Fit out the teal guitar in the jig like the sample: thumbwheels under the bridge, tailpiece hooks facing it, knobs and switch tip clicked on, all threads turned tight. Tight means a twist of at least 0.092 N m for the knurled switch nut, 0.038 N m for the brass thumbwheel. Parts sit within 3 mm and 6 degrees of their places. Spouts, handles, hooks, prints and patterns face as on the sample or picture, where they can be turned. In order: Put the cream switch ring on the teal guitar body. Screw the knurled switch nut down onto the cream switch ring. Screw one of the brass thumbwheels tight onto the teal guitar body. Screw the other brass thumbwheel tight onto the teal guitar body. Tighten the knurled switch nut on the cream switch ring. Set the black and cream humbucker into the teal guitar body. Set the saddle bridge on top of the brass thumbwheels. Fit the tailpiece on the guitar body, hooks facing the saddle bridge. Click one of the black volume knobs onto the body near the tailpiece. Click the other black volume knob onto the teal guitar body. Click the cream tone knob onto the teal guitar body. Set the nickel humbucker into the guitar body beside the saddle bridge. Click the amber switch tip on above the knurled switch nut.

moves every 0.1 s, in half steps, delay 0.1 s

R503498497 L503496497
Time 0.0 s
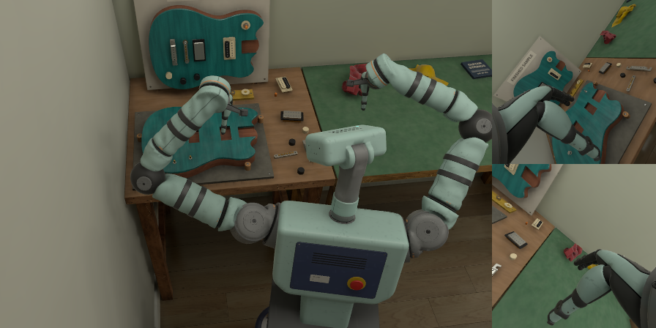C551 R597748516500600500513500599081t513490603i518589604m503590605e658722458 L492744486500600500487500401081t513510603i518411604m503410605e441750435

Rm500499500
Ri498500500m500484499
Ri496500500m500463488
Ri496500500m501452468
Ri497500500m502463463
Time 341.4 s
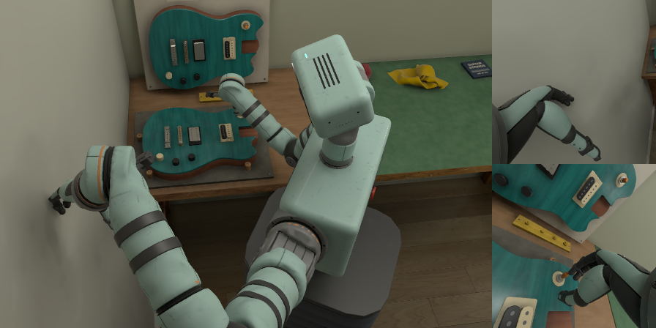C551 R502788543500600500538500593030t513518605i518560605m504560606e548774480 L437675356500600500592500461081t513510603i518411604m504410605e498660291

Rt500501500i500499500m500499500
Rt500509498i500494499m500496499
Rt499495501i500503501m500502501
hold
R503498500
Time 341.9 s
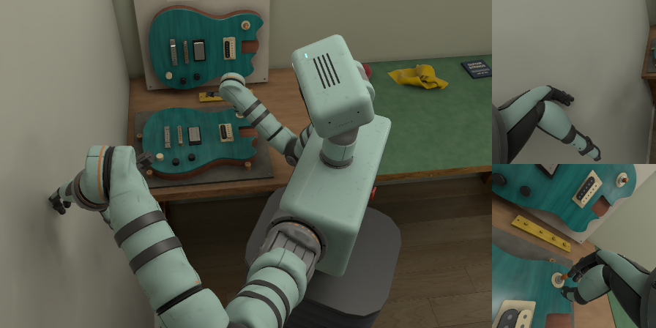C551 R502788544500600500538500593017t513525603i518555604m504556604e548773480 L437675356500600500592500461081t513510603i518411604m504410605e498660291

R504502501
R504506504
R504506504
R503504503
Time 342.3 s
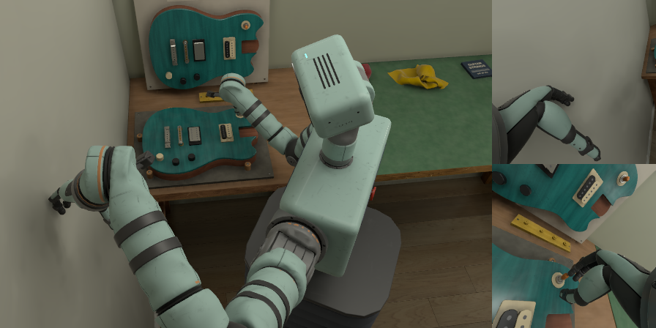C551 R502789544500600500538500593025t512520604i518558605m504558605e548773481 L437675356500600500592500461081t513510603i518411604m504410605e498660291

R503502500
R501504499
R500504497
R500504497
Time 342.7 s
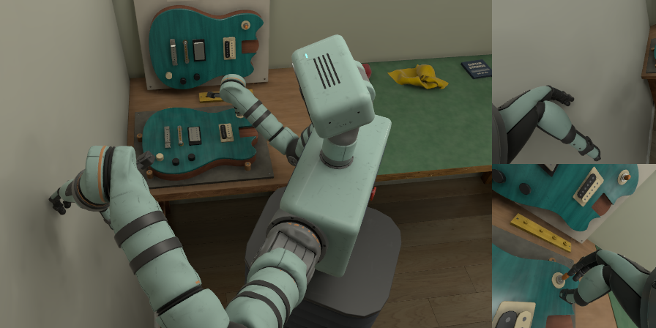C551 R502790545500600501538499593026t512520604i518559605m504558605e549774481 L437675355500600500592500461081t513510603i518411604m504410605e498660291

R500506497
R501506496
Ri500496500
R500506497i500495500
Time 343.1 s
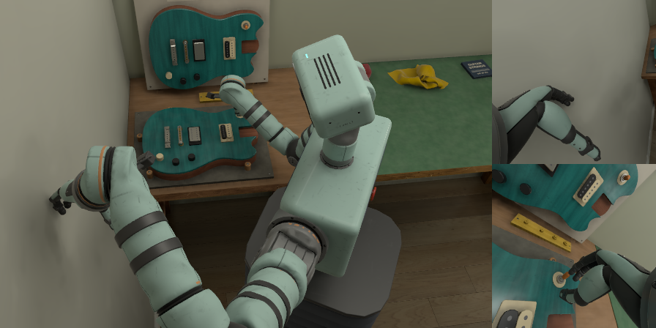C551 R502790544500600501538499593027t512520604i518562606m504558605e549774480 L437675355500600500592500461081t513510603i518411604m504410605e498660291

Ri500494500
Ri500493499
R501506499497498500500i500492499
Ri500491498
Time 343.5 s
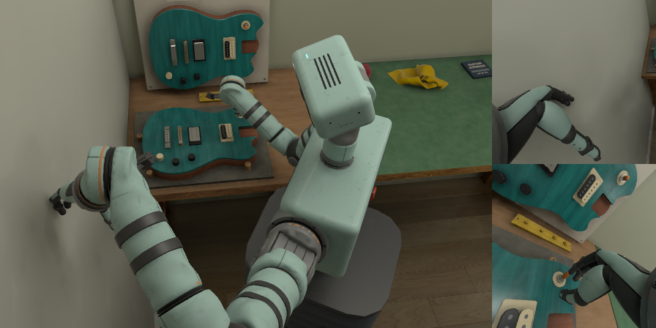C551 R502790544500600502538499593028t512520604i518563606m504558605e549774480 L437675355500600500592500461081t513510603i518411604m504410605e498660291

R500504497
R499502496i499491498
Ri499493499
R500498500i499497500
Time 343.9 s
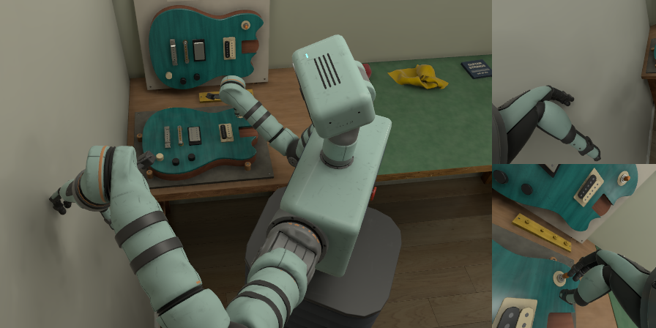C551 R502790544500600501537499593024t512520604i518555604m504558605e549774480 L437675355500600500592500461081t513510603i518411604m504410605e498660291

R503494500i500500501
R503490500i500504501
R503486500i501505501
R503484500i500505500
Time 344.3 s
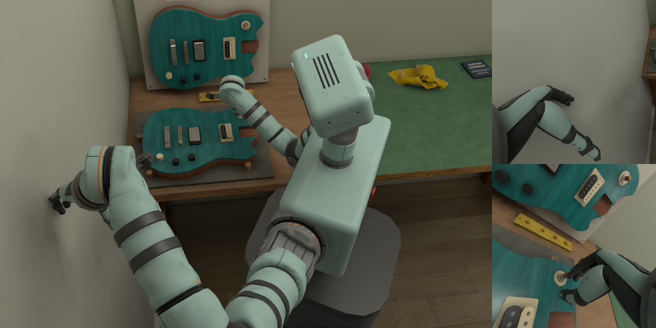C551 R502789543500600500537500593023t512520604i517554605m504558605e548774480 L437675356500600500592500461081t513510603i518411604m504410605e498660291

R503484500
hold
R501494501i500501500
hold
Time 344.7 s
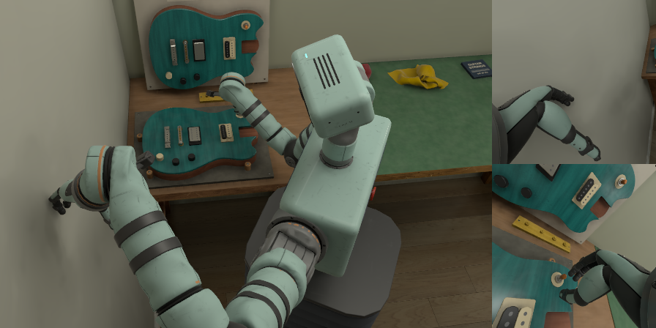C551 R502787543500600500537500593026t512520604i517558605m504558605e547773480 L437675356500600500592500461081t513510603i518411604m504410605e498660291

hold
Rt499492500i500494500m500494500
Rt497479500i500483496m500482493
Rt496475500i500480493m501481491
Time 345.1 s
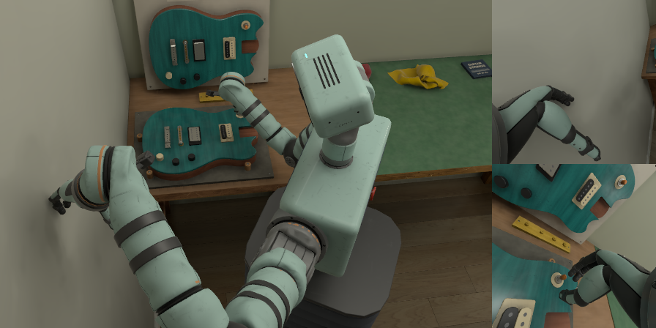C551 R502787543500600500537500593026t512517605i517556605m503556605e547773480 L437675356500600500592500461081t513510603i518411604m504410605e498660291

Rt496474497i499481491m501482489
Rt497477494i499484490m501484487
Rt498481493i499488491m500486486
Ri499492492m500487485
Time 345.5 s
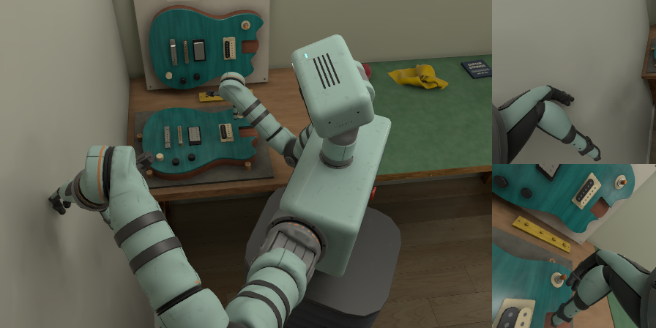C551 R502787543500600500537500593033t507487602i517532595m504532591e547773480 L437675356500600500592500461081t513510603i518411604m504410605e498660291

Ri499496494m500492487
Ri500498494m500496489
Ri500498494m500499492
Ri500499494m500501493
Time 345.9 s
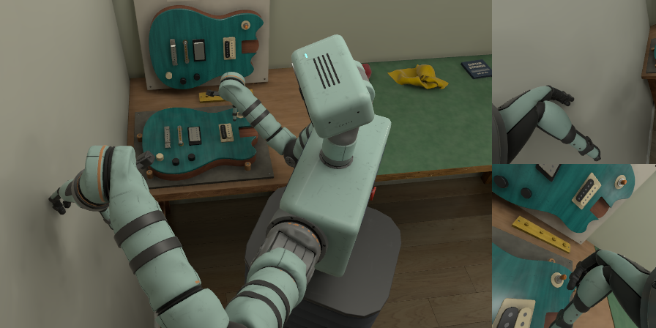C551 R502787543500600500537500593032t507479598i516526586m504522575e547773480 L437675356500600500592500461081t513510603i518411604m504410605e498660291

Ri500499494m500501494
R503498500i500499494m500502494
R504502501500490500500i500499494m500502494
R503504503500480500500i500500494m500502494e533504518
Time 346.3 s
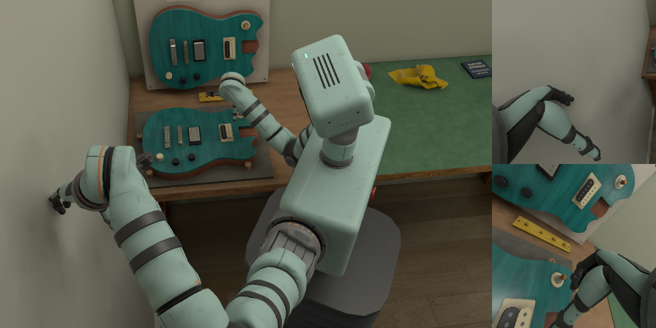C551 R502787543500600500536500593033t507479598i516525578m504524567e547773480 L437675356500600500592500461081t513510603i518411604m504410605e498660291

R504506504500476500500i500500494m500503494
R507508504500476500500i500501494m500503494
R506506503500478500500i500501494m500504495
R503504503499478501500i500502494m500504495
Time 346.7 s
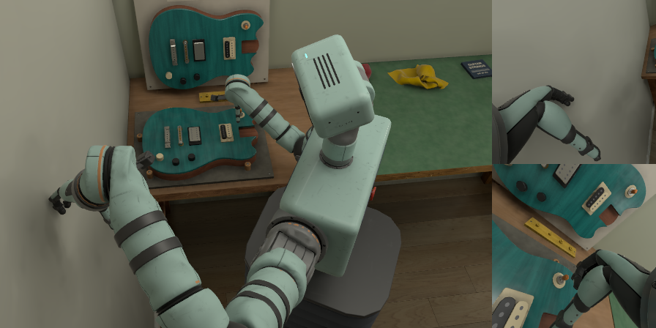C551 R502789544500600501519499598035t507478598i516525571m504528560e555774483 L437675356500600500592500461081t513510603i518411604m504410605e498660291

R503506503499476501500i500502495m500504496
R504506504500476500500i500502494m500504496
R504506504500476500500i500502495
R504506504499478501500i501503495
